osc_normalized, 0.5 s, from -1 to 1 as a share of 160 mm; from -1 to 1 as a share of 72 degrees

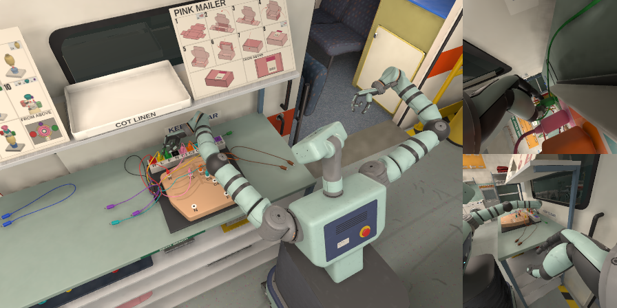R 432 -363 199, -51 57 -64, 74 67 0, 16, tips 13 19 104, 13 59 105, 5 37 62. L 697 443 73, -62 64 -45, -68 -73 -10, 1, tips 8 -35 101, 12 -59 107, 6 -37 53. Base. Camera -224 565 1096, 58 -27 -76, -44 -90 -2

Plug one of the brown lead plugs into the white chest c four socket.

[-0.001, 0.005, 0.002, 0.000, 0.000, 0.000, 0.60, 0.000, 0.000, 0.000, 0.000, 0.000, 0.000, 0.000, 0.000, 0.000, -0.101, 0.005, 0.375, 0.000, 0.000, 0.000, 0.65, 0.036, 0.114, 0.032, 0.009, 0.012, -0.007, 0.000, 0.000, 0.031, 0.000, 0.001, 0.001]
